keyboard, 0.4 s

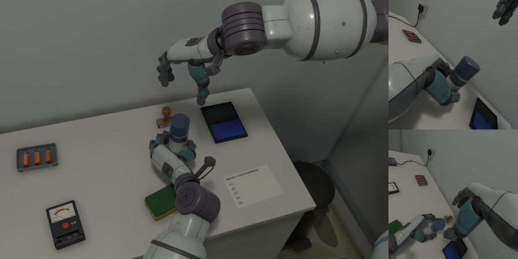R 31 703 688, 1 100 -1, -80 1 59, 83, tips 21 6 154, 30 109 155, 6 110 154. L 32 925 692, 28 42 86, 95 0 -31, 43, tips 22 -29 152, 30 -90 154, 6 -93 154. Camera 988, 6 78 62, 100 -8 0

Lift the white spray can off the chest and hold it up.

L> r4 x15
